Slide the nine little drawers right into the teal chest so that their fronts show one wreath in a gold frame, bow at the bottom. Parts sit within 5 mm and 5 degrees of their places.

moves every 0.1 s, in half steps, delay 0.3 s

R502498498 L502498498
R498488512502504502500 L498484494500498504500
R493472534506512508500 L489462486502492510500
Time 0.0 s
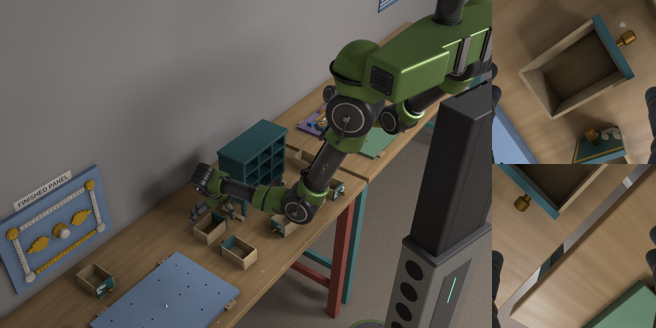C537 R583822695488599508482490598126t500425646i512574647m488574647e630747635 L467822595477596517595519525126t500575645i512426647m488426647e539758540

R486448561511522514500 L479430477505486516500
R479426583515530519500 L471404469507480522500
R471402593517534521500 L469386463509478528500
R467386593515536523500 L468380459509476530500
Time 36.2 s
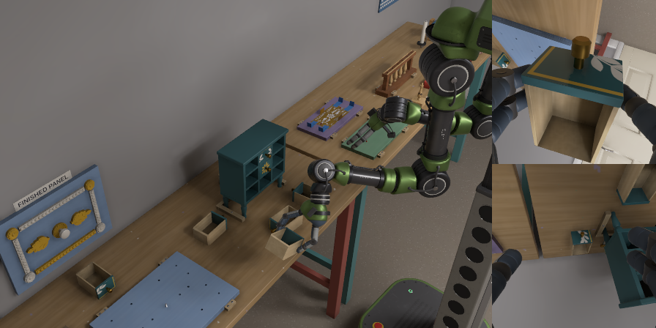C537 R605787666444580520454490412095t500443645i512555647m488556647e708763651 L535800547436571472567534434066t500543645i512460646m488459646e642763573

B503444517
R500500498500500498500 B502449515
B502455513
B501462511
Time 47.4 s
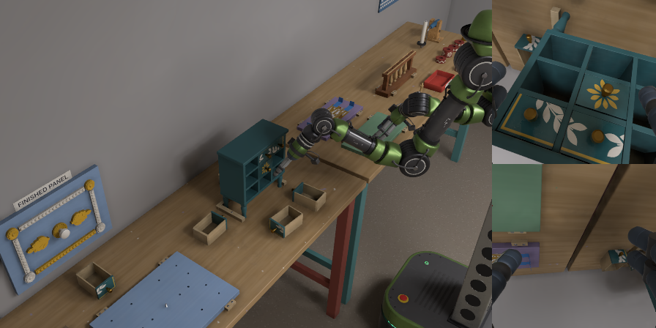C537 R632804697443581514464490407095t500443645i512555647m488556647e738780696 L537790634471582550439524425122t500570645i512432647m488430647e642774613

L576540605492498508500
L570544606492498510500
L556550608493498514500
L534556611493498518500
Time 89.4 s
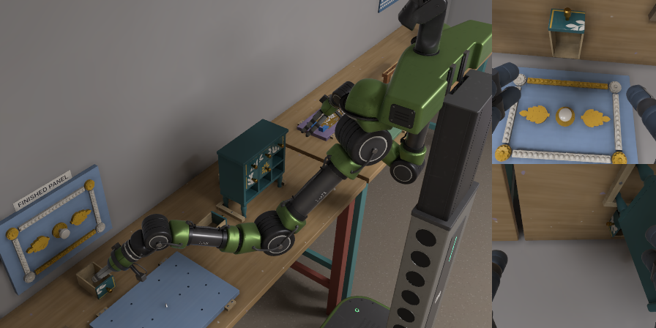C537 R563789692442581514464490407123t500429646i512570646m488570647e644798630 L399791511450577541436500423096t500557645i512444647m488444647e518774525

R502550502e498552502 L504548500e498552500
R504550502e498552502 L504548500e498550500
R504550502e498552502 L502548500e498550500
R504552500e498552500 L502548500e498550500
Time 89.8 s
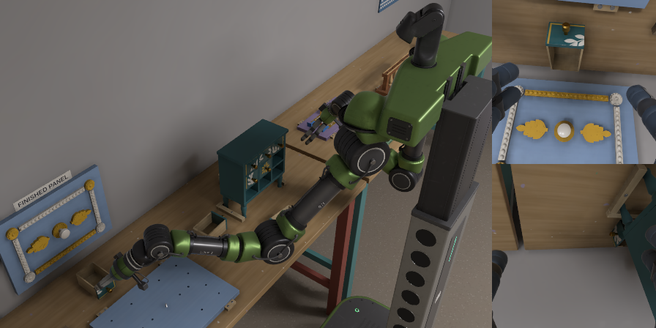C537 R563799692442581514464490407123t500429646i512570646m488570647e644807630 L399800511450577541436500423096t500557645i512444647m488444647e518783525

R502552500e498552500 L502548500e498552500
R502546500e496552502 L504544500e498550500
R502536500e490550506 L504536500e496548500
R504522500e490536506 L504522500e496534500
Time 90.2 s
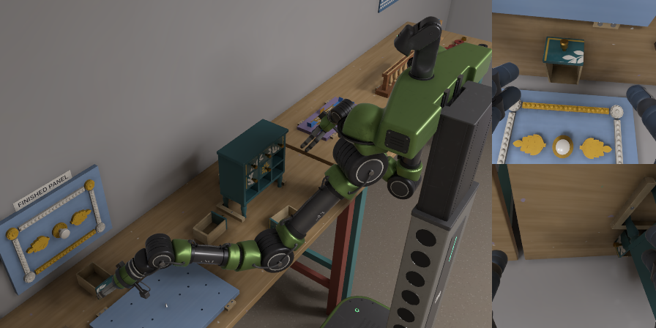C537 R563809693442581514464490407123t500429646i512570646m488570647e644816630 L399810511450577541436500423096t500557645i512444647m488444647e518792525

hold
hold
hold
R521488521498494502500
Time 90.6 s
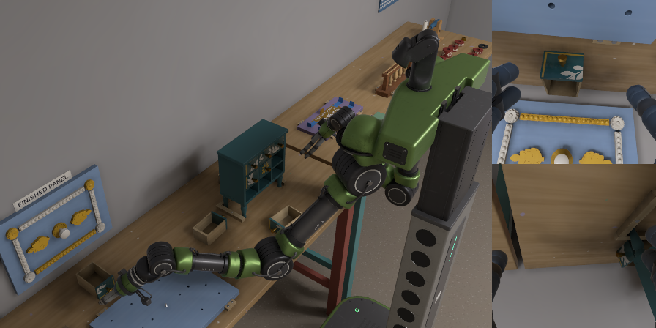C537 R563815693443581514464490407123t500429646i512570646m488570647e643824631 L399817511450577541436500423096t500557645i512444647m488444647e518801525

R540474545496486506500
R565456574496478510500 L502498502
R581446593495472514500
R596438605497466516500
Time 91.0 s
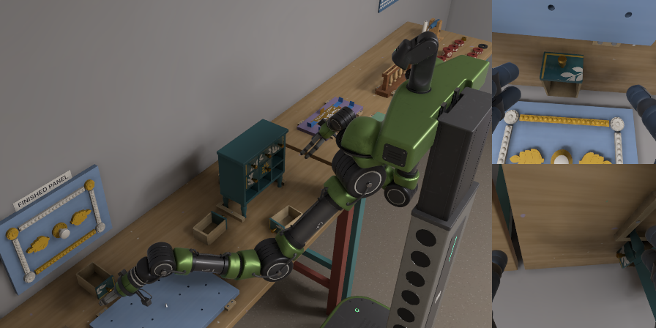C537 R563816693442581514464490407123t500429646i512570646m488570647e643825631 L400817511450577541436500423096t500557645i512444647m488444647e518801525

R604436608497462518500
R608436608499460520500
R606436608499458520500
R588434609499452518500
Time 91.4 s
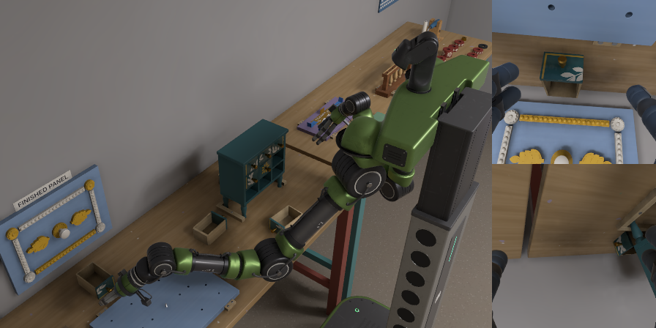C537 R573808705436577503477485404123t500429646i512570646m488570647e639824640 L399817511450577541436500423096t500557645i512444647m488444647e517801525

R560434606497446516500
R499444590496444512500
R436462564498444508500
R385490528502452502500
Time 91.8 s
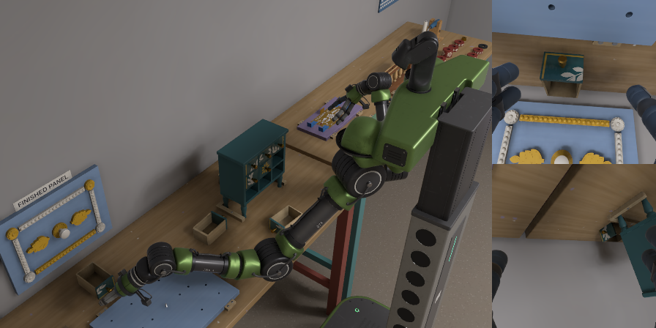C537 R592796726429569482508482402123t500429646i512570646m488570647e641819662 L399817511450577541436500423096t500557645i512444647m488444647e517801525

R358512497504460500500
R349528475504468498500
R348536461506474498500
R352542453506476498500
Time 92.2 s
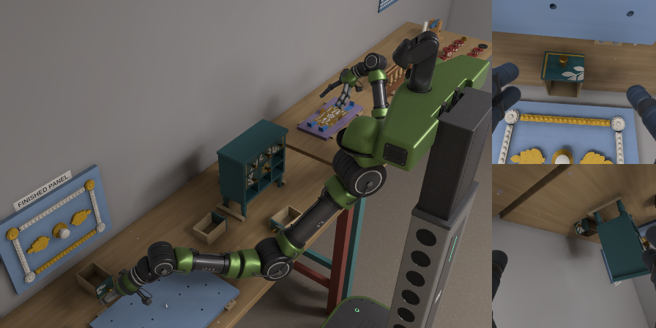C537 R585789738436564458540482410123t500429646i512570646m488570647e637808683 L400817512450577541436500423096t500557645i512444647m488444647e517801525

R356546449506478500500
R358548445506480500500
R360550441506480500500
R364550437506482500500
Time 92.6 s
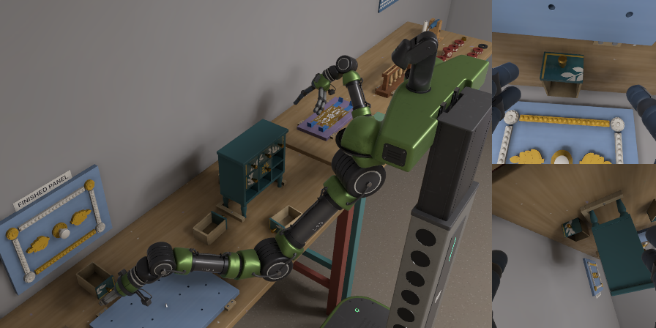C537 R562794734445566449554483418123t500429646i512570646m488570647e625806683 L399817511450577541436500423096t500557645i512444647m488444647e518801525

R367550433506482500500
R369552429508482500500
R373552423508482500500
R379552418508482500500
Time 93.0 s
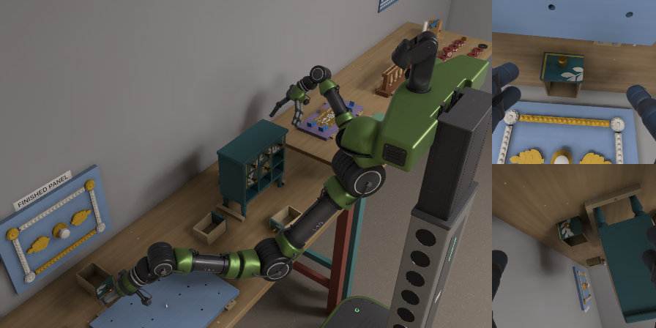C537 R535803722453569444566485426123t500429646i512570646m488570647e614805678 L399817511450577541436500423096t500557645i512444647m488444647e518801525

R387550414506482500500
R401546418506484500500
R419540425506486500500
R444530442504490500500
